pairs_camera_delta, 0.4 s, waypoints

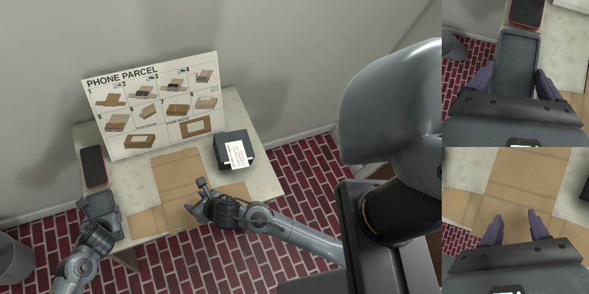R -81 174 1003, -47 -1 88, 69 -62 37, 50. L -365 211 976, -28 -11 95, 92 -31 24, 81. Base. Camera 1826, 8 -45 -89

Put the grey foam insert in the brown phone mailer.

R: position x=+77 y=-15 z=-42 rotation rx=+0.5 ry=-2.1 rz=-4.0 grip=-37 | L: position x=+56 y=-16 z=-11 rotation rx=-1.4 ry=+8.0 rz=+15.9 grip=-1 | base forward=+0 left=+0 turn_left=+0.0
